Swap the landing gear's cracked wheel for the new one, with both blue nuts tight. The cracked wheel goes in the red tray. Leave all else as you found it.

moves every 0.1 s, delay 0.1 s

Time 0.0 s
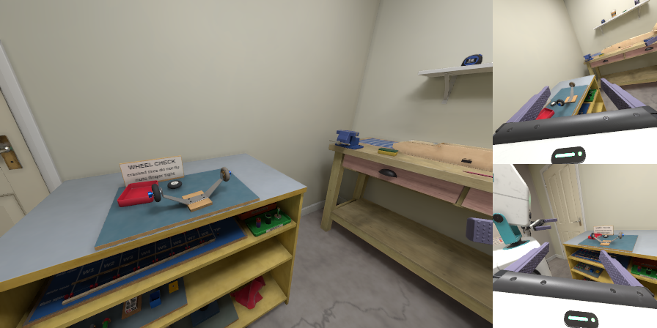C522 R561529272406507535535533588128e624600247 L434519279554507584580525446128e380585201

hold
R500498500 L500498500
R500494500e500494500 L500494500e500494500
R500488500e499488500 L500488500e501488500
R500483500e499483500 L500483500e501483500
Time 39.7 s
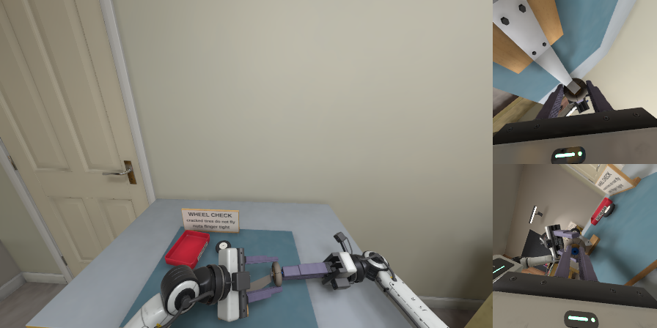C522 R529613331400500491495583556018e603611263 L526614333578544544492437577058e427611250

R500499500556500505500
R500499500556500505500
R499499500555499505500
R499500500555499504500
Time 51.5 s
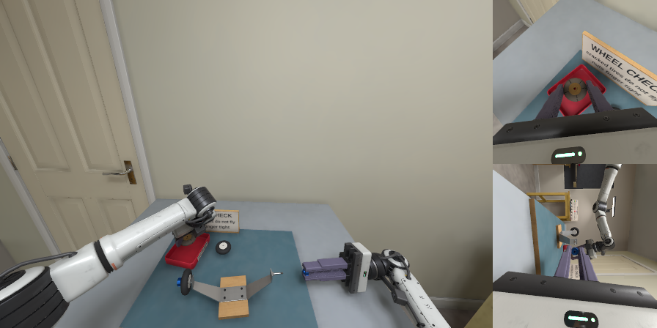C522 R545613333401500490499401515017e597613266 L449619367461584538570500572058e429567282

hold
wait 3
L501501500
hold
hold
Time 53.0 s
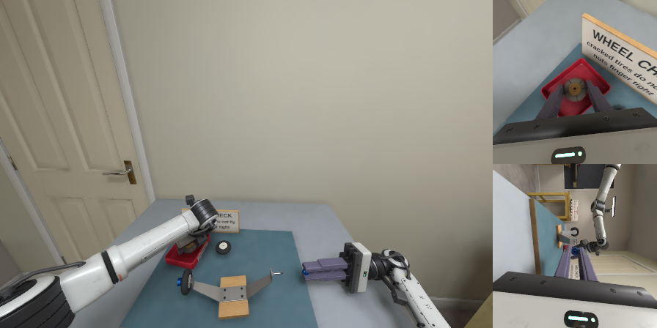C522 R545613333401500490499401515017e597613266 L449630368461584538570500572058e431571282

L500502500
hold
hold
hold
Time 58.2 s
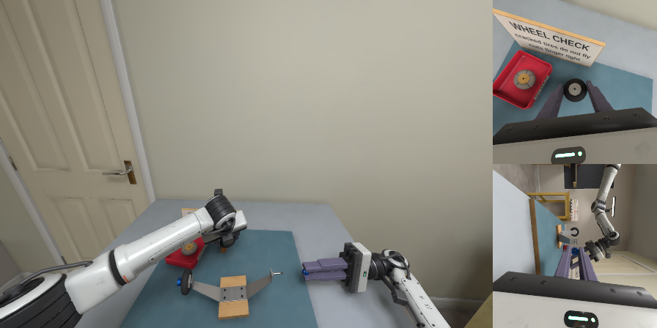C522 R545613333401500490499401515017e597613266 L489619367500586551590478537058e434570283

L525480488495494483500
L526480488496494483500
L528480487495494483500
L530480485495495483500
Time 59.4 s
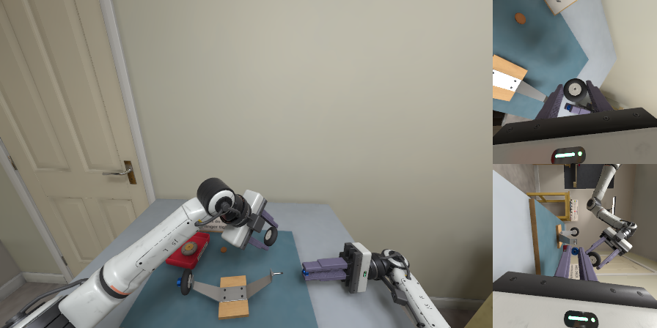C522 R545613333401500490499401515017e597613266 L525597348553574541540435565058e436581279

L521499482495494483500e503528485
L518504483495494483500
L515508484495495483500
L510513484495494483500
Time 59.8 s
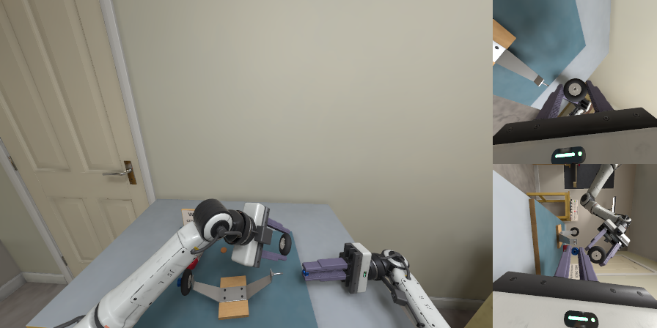C522 R545613333401500490499401515017e597613266 L534599340567562541517433572058e437594271

L506519485495494483500
L502523486496495484500
L499524489497496487500
L498522493498497491500
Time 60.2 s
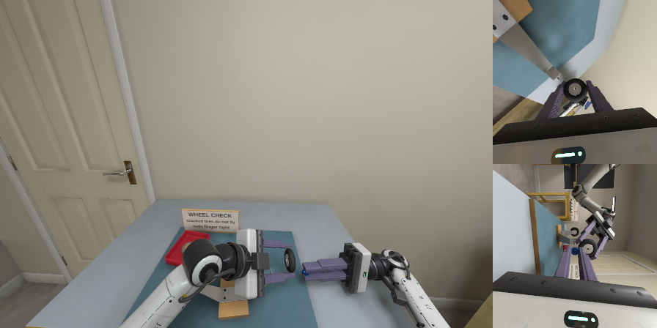C522 R545613333401500490499401515017e597613266 L535608334577547544495436577058e435608257

L498520497
L499517499499500499500
L500511500
L500504500
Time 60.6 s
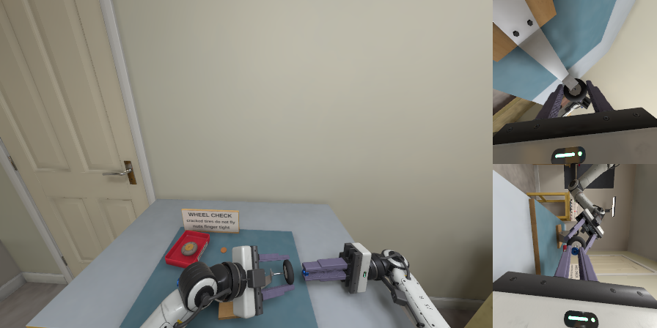C522 R545613333401500490499401515017e597613266 L534615334578545544492437577058e434612252

hold
hold
L497500499
L494500499501499500500
L493500499
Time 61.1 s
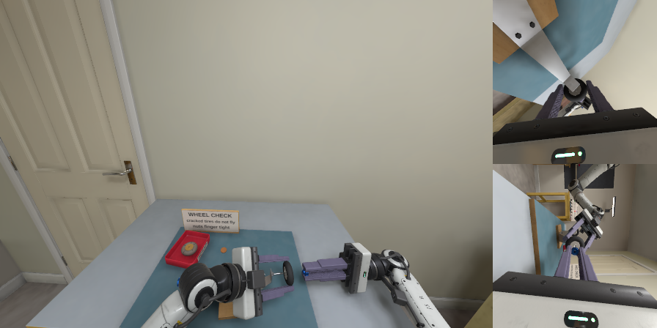C522 R545613333401500490499401515017e597613266 L533615333578545544492437577058e433612252

L495500500
L495500500
L495500500
hold
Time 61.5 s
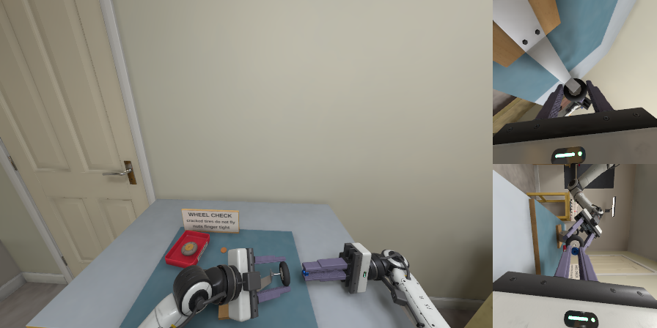C522 R545613333401500490499401515017e597613266 L531615333577544545491437577058e431612251

hold
L500499500
hold
hold
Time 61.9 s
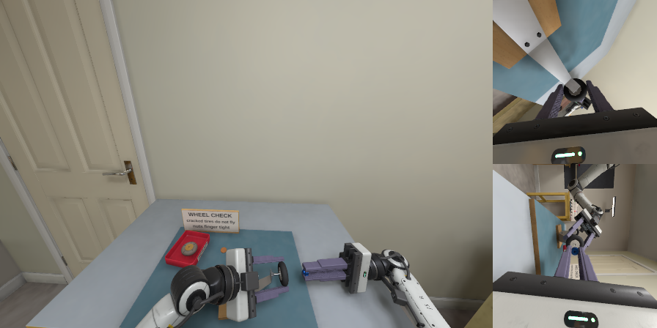C522 R545613333401500490499401515017e597613266 L531615333577544545491437577058e431612251

L500500500
R497500500 L498500500
R492500499 L493500499
R488500498 L491500499
R488500498 L491500499
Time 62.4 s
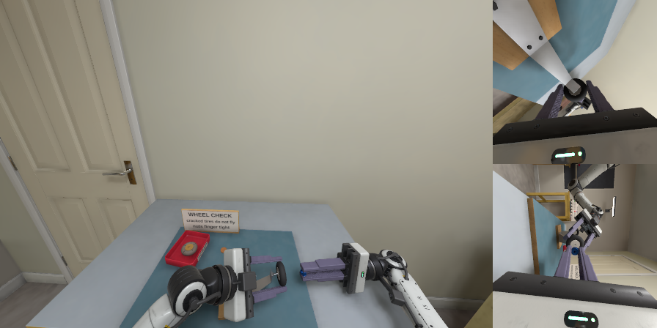C522 R542613333401500490499401516017e596614266 L528615333577544545491437577058e430612250

R488500499501500499500 L492500499
R489500499 L494500500
R491500499 L497500500
hold
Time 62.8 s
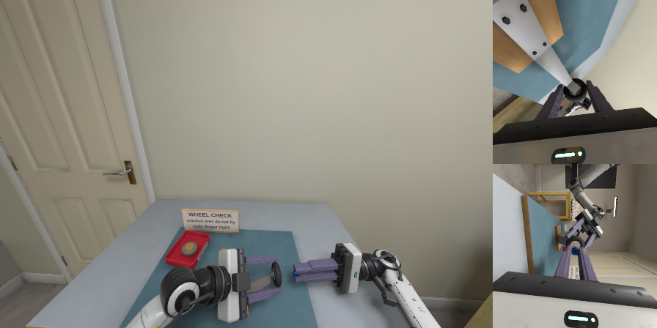C522 R537613332401501490498401515017e594615265 L526615333577544545491437577058e428612249

hold
hold
R495499500
R490499500
R487500500500500501500e491505499
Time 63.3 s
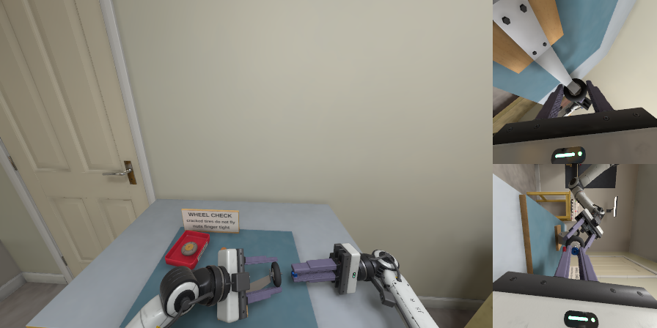C522 R535613332401501490498401515017e593615264 L526615333577544545491437577058e428612249

R488500500e491505499
R491499500e494503499
R494500500
R496500499
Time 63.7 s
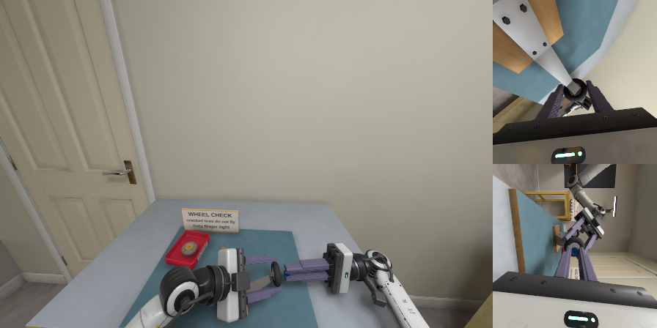C522 R531613332401500490499401515017e590617264 L526615333577544545491437577058e428612249

R496500499
R495500500
R495500500496500499500
R497500500477500498500
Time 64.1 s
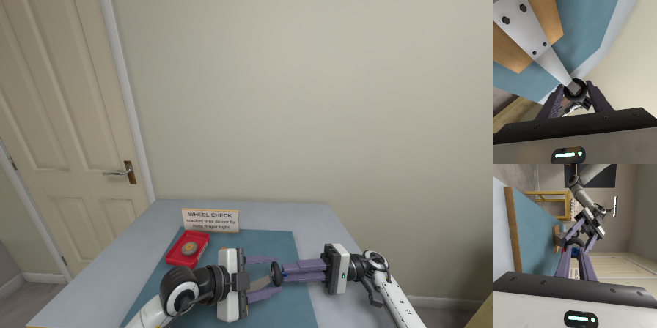C522 R529613332401500490499401515017e589617264 L526615333577544545491437577058e428612249

R500500499456500496500
R500501499446500495500
R500500499445500495500e507498499
R500500499445500496500
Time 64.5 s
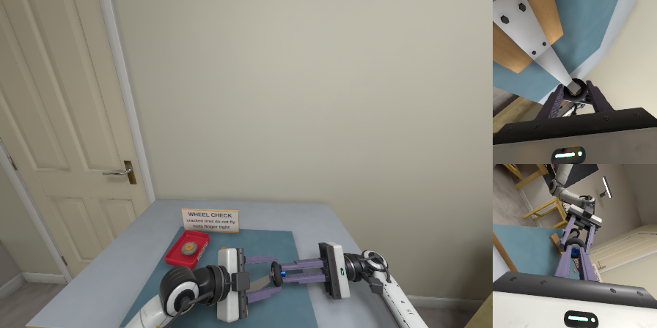C522 R529613331400500490493430572017e593616263 L526614333577544545491437577058e428612249

R500500499444500496500
R500500499444499495500
R500500499445499495500
R500500499445500495500
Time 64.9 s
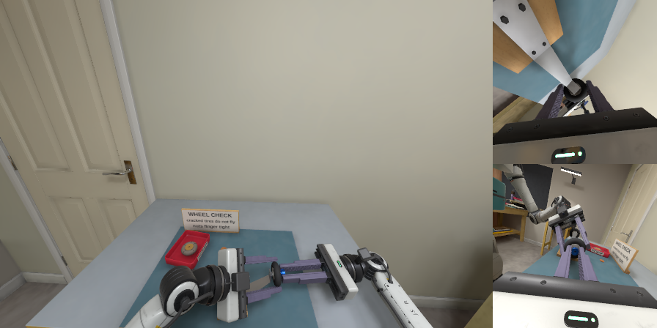C522 R529613331401500490490507599017e598614263 L526614333577544545491437577058e428612249

R500500499444500495500e509496499
R500500499444500496500
R500499500445500496500
R500499499445500495500
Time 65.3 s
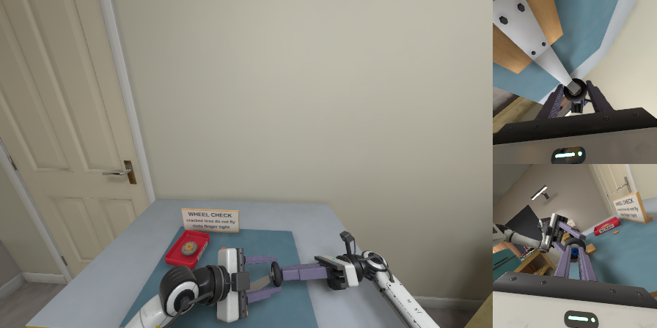C522 R528613331400500490494579562017e602612263 L526614333577545545492437577058e428612249

R500499499444500495500
R500499499444500496500
R501499500447500496500e509492502
R501499500461500497500
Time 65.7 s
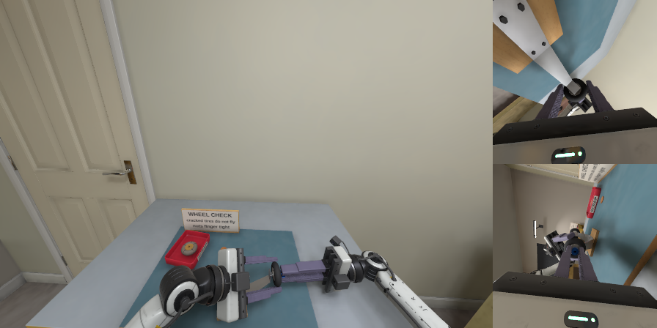C522 R528613331400500490502599484017e608608264 L526614333577545545492437577058e428612249

R502499500476500499500
R501500500489500500500
hold
hold
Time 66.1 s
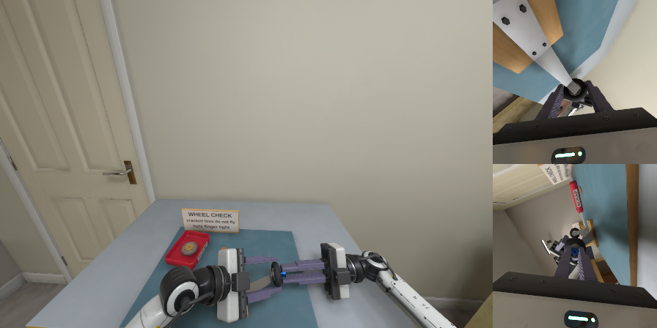C522 R529613331400500490505589454017e609607264 L526615333577545545492437577058e428612249

R500499499500499501510
R501499499504499501509
R500499500524500503500
R500500500544500504500
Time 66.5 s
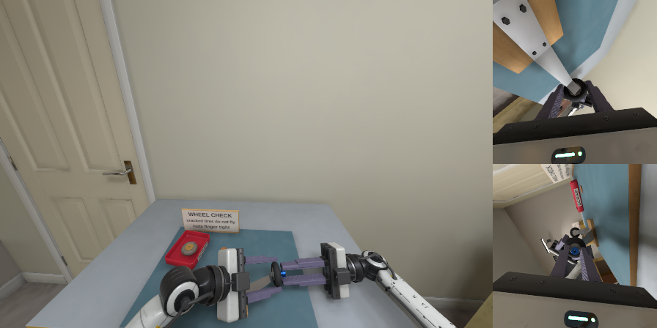C522 R529613331401500490503595468027e608607264 L526615333577544545491437577058e428612249

R500500500553500505500
R500500500555500505500
R500501500556500505500
R500500500556500505500e485509499
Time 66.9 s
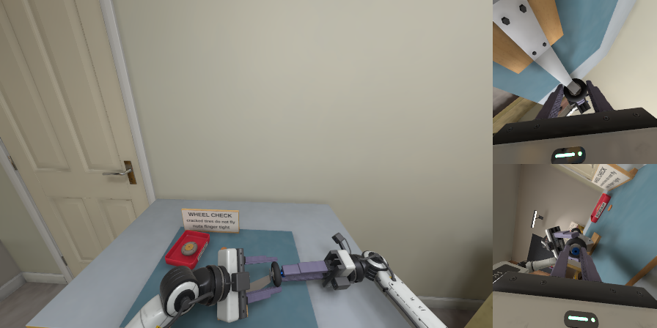C522 R529613331401500490495588547026e603611263 L526615333577544545491437577058e428612249

R500500500555500505500
R500500500555500505500
R500500500555500505500
R500500500556500505500
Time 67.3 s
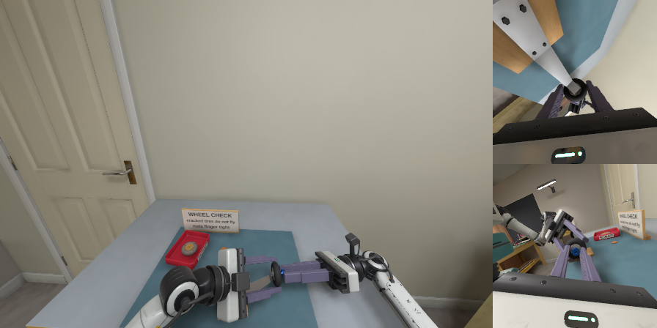C522 R529613331401500490490525596026e598614263 L526615333577544545491437577058e428612249

R499500500556500505500
R499500500555500505500e487506501
R500500500555500505500
R500500500556500505500
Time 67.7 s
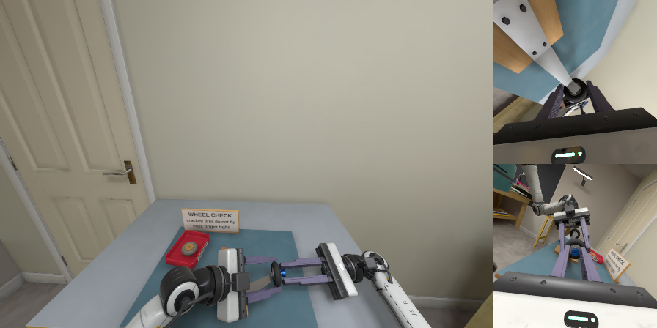C522 R529613331401499490492445583026e593616263 L526615333577544545491437577058e428612249

R500500500556500505500
R500500501552500504485
R500499501537500503500
R500500500517500502500
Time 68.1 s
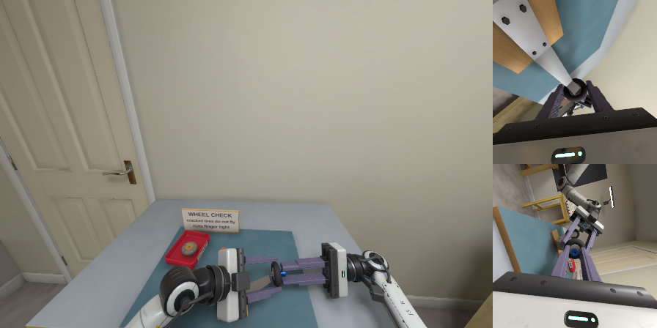C522 R529613331401500489498403526026e590617264 L526615333577544545491437577058e428612249

R500500500486500499500e499501499
R500500500459500496500
R500500500447500495500
R500500499444500495493
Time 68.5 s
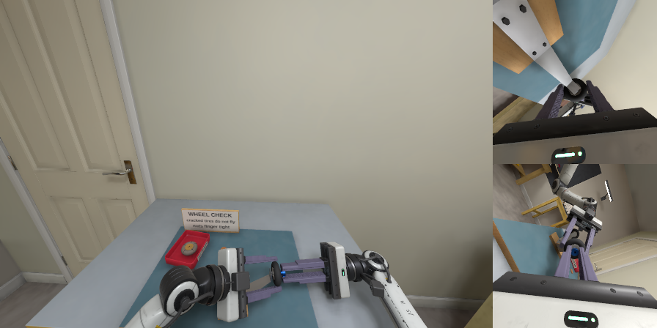C522 R529613331401499490494425566018e592616263 L526614333577544545491437577058e428612249

R500500499444500495504
R500500500445499495500e507496500
R500500500445499495500
R500500499444499495500
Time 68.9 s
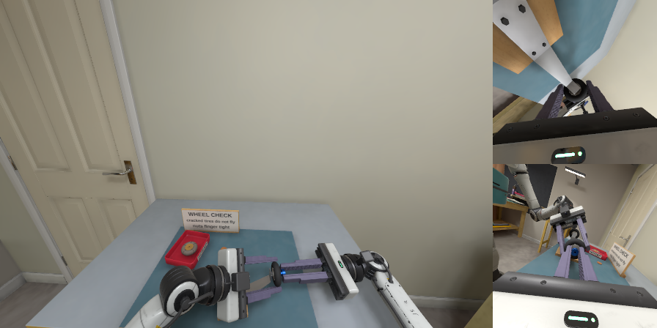C522 R529613331401500490490499599018e596615263 L526615333577544545491437577058e428612249

R500500499444500495500
R500500499444500495500
R500500499445499496500
R500500499445499496500e509494502 L499500501
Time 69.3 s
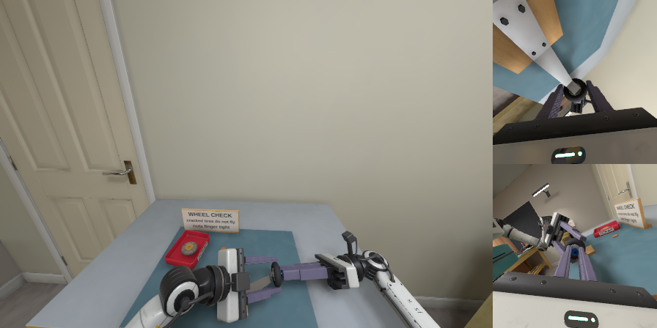C522 R529613331400500490493573568018e602612263 L526615332577545545492437577058e428612249

R500500499444499496500
R500499499444499495500
R501499499445499495500
R501499499448500496510
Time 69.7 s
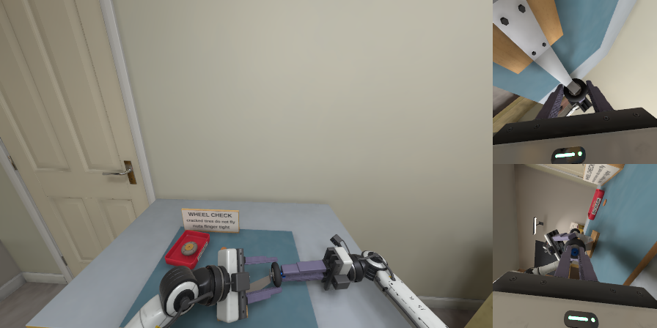C522 R529613331401500490501600491018e607609264 L526615332578544545492437577058e427612249

R500499499462500497509e506496501
R500499499483499499500
R500499500514499502500
R500500500541500504500
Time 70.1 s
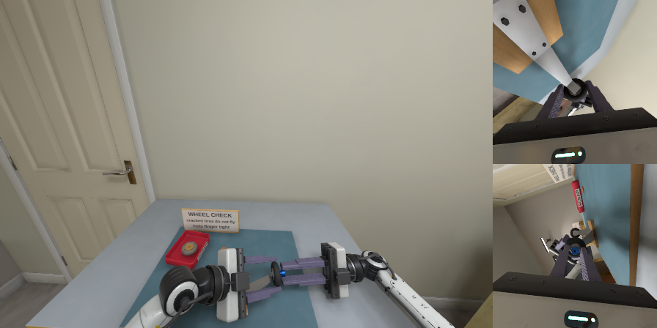C522 R529613331401499489503594467027e607608264 L526615333577544545491437577058e427612249

R500500500554501505500
R500500500556500505500
R500500500556500504500
R500500500555500505500
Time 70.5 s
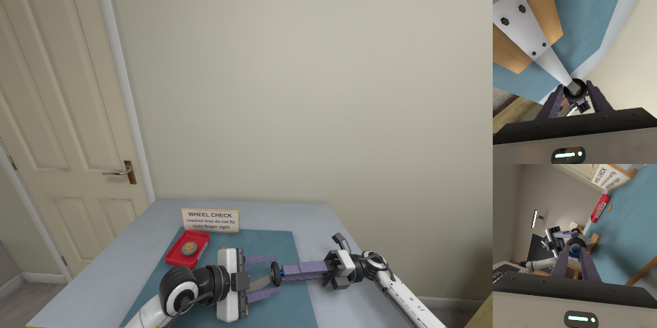C522 R529613331401500490495588547027e603611263 L526615333577544545491437577058e428612249

R500500500555500505500e485508499
R500500500555500505500
R499500500556500505500
R500500500556500505500
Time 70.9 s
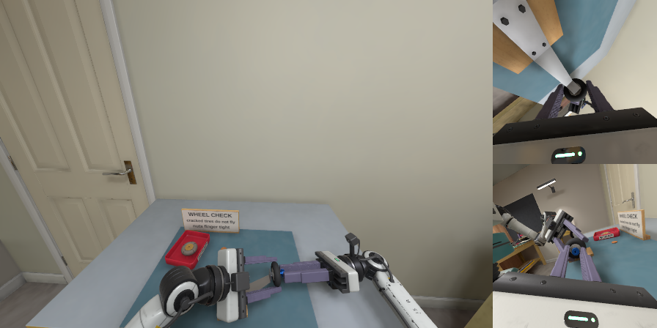C522 R529613331401500490490525596027e597614263 L526615333577544545491437577058e428612249

R500500500555500505500
R500500500555500505500
R500500500556500505500e488505501
R500499500556500505500
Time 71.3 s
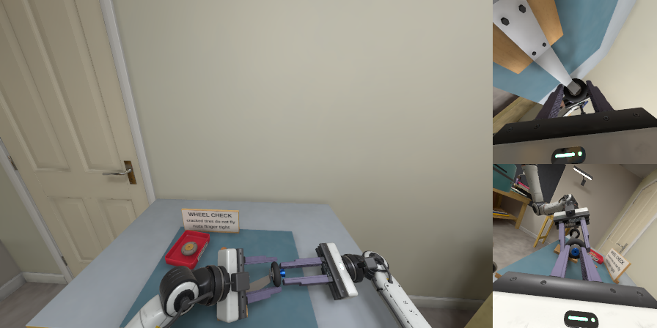C522 R529613331401499490492444583027e593616263 L526615333577544545491437577058e427612249

R499500500555500505500
R500500500552500504485
R500500500538500503500
R500500500521500502500
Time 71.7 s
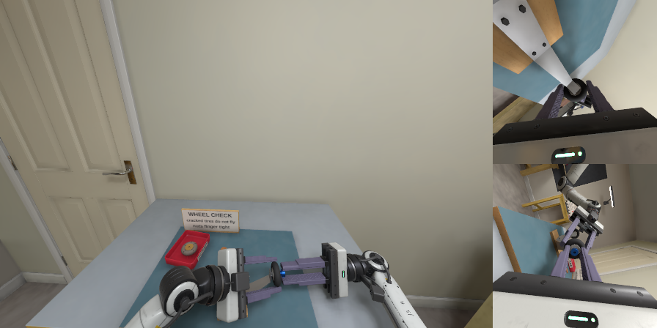C522 R529613331401500490498403525018e590617263 L526614333577544545491437577058e427612249

R500500500509500501500
hold
R500499500500500500493
R500500500499500500504
R500500500
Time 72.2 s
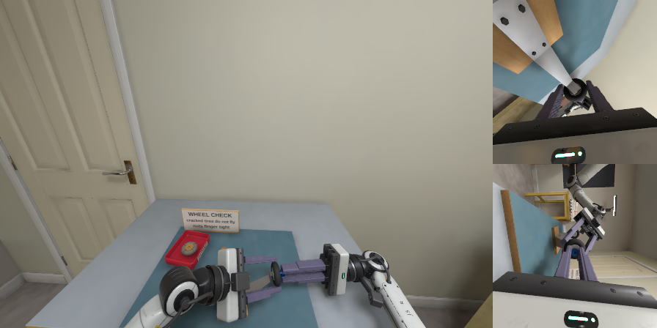C522 R529613331401500490499402518017e590617263 L526614333577544545491437577058e428612249

hold
hold
R500500500477500498500e500500500
R500500500454500496500
R500500500445500495500
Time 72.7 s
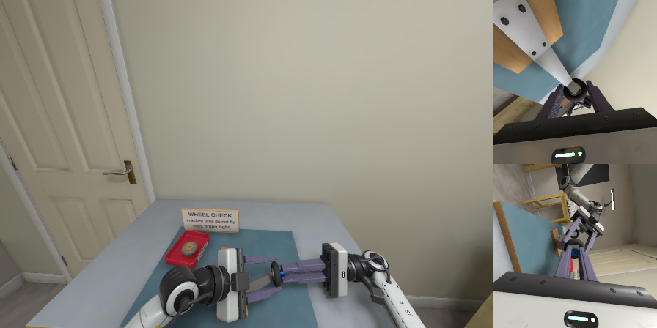C522 R529613331401500490495413549017e590617263 L526615333577544545491437577058e428612249

R499500500445500495500
R499500500445500495500
R500500500444500495500e507497500
R500501500444500495500
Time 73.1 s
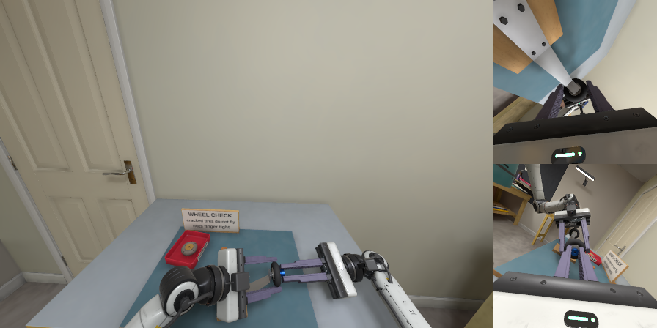C522 R529613331400500490490478597017e595615263 L526615333577545545492437577058e427612249

R500501500445499496500
R500500500445499496500
R500500500444500495500
R500500499444500495500
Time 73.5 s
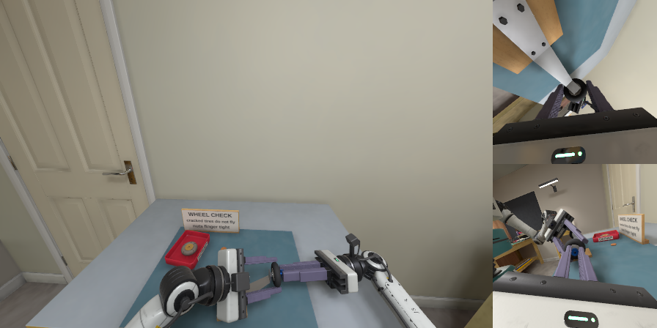C522 R529613332400499490492558581017e599613263 L526615332577545545492437577058e428612249

R500500499445499495500
R500500499445499495500e509494502
R500500499444499495500
R500500499444500496500
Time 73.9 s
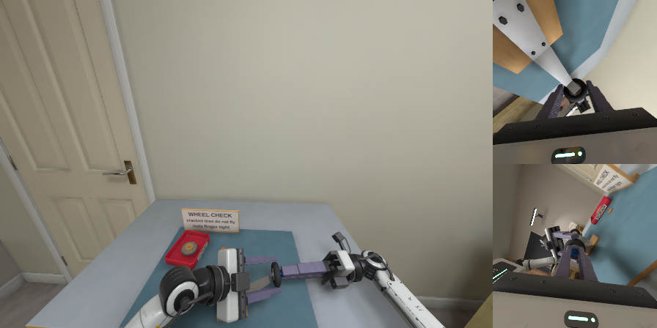C522 R529613332401500490499599512017e604610264 L526615332577545545492437577058e427612249

R500499499448500496510
R501499499463500497509
R500499499483500498500
R500499499514499501500
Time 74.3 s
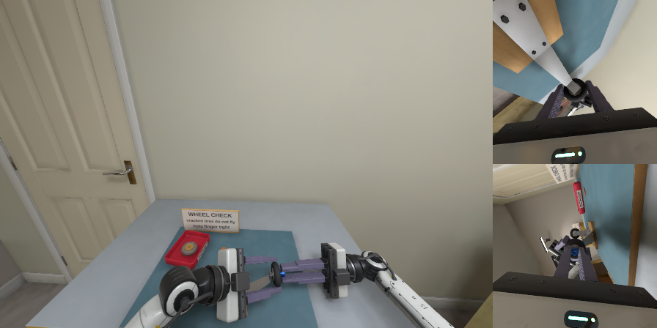C522 R529613331400500491504591458027e608607264 L526615333577544545491437577058e427612249

R500500500541499504500
R500500501553500505500e486511498
R500500500556500505500
R500500500556500504500
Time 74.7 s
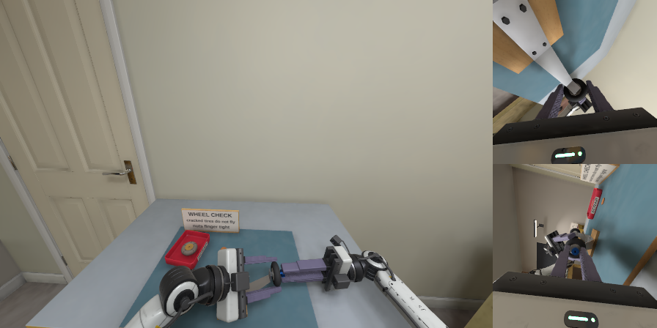C522 R529613331400500490497596527026e603611263 L526614333577544545491437577058e427612249

R500500500556500504500
R500500500555500505500
R500500500555500505500e486507500
R500500500555500505500
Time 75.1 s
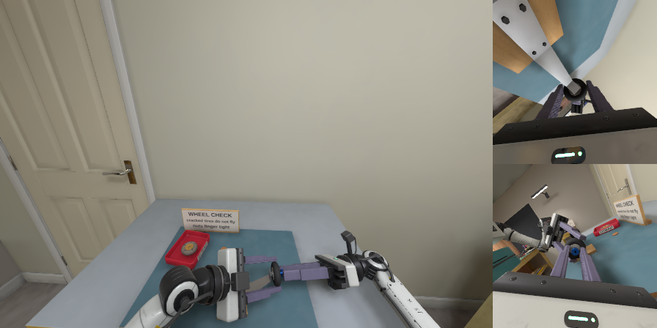C522 R529613331400500491492544589026e599614263 L526614333577544545491437577058e427612249

R500500500556500504500
R500500500556500504500
R499500500555499504500
R499500500555499505500e488504502
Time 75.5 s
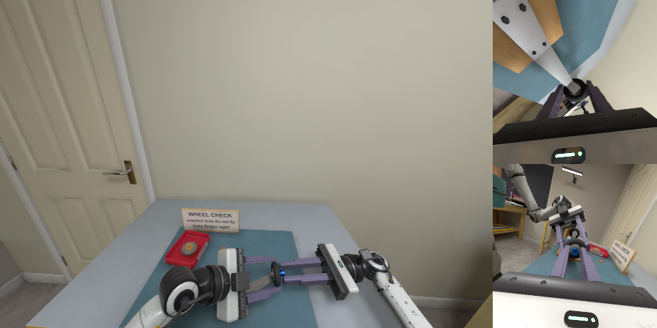C522 R529613331400500490491463593026e594616263 L526615333577544545491437577058e427612249

R500500500556500505500
R500500500556500505500
R500500500553500504485
R500500500538500503500
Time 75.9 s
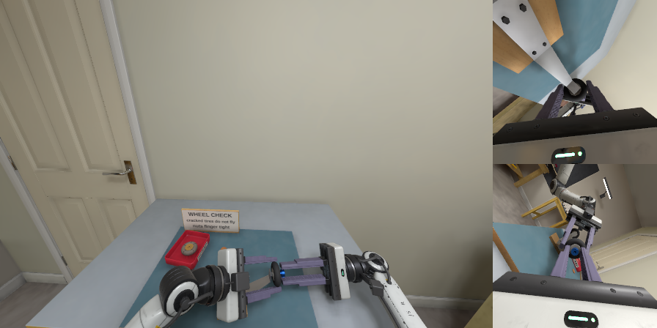C522 R529613331400500491497407536026e590617263 L526615333577544545491437577058e428612249

R500499500517500501500
R500499500485500498500e499500501
R500500500458500496500
R500500500447500496500
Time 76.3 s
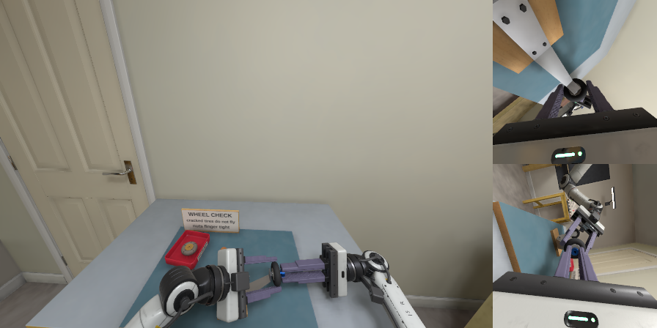C522 R529613331400500490495413549018e590617263 L526614333577544545491437577058e428612249

R500500500445500496493
R500500500444500496504
R500500500444500495500
R500500500444500495500e508497499
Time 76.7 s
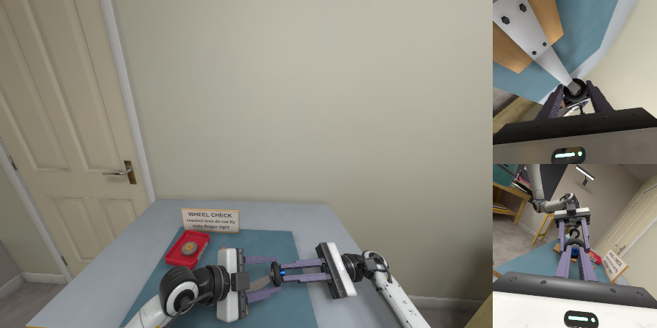C522 R529613331400500490490478597018e595615263 L526615333577544545491437577058e427612249

R500500500444500496500
R500500499445500496500
R501500499445500495500
R501500500444500495500
